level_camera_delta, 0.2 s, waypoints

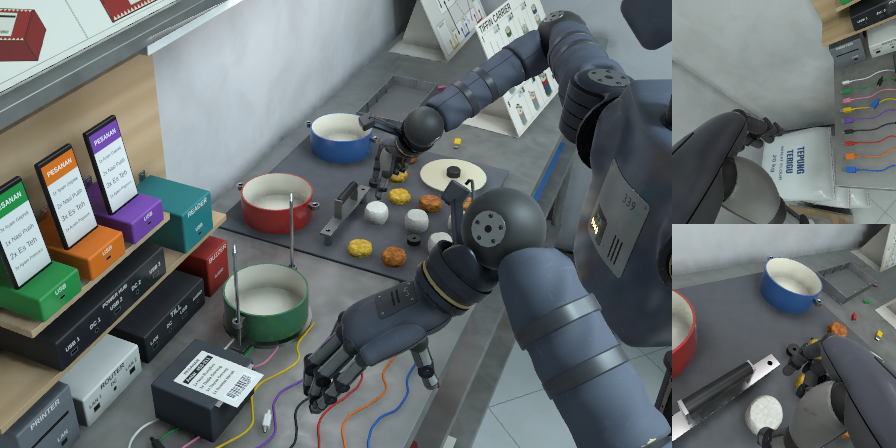R 102 873 1441, -26 96 -1, -5 0 100, 41, tips 15 9 125, 15 85 125, 6 44 74, -10 40 66, -22 39 60. L 49 598 597, 0 100 0, 100 0 9, 96, tips 15 12 123, 21 -106 124, 4 -106 125, -13 -107 122, -28 -104 102. Base. Camera 973, 1 56 83, 100 -2 0

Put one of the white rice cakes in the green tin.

R500550500500500500494t500504500i500496500m500500500r500500499l501500500 L501500499
